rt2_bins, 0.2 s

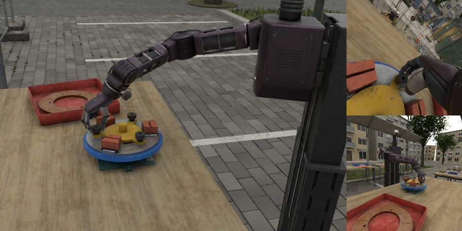R 604 110 108, 0 -1 -100, 90 44 0, 21, tips 9 22 104, 21 55 105, 4 55 105, -9 35 48, -18 35 43. Base. Camera 200 1108 651, 14 -90 -42, -98 -17 4

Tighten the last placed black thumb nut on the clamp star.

0 128 127 128 128 128 83 235 129 128 128 128 128 128 128 128 128 128 128 128 128 129 128 128 128 128
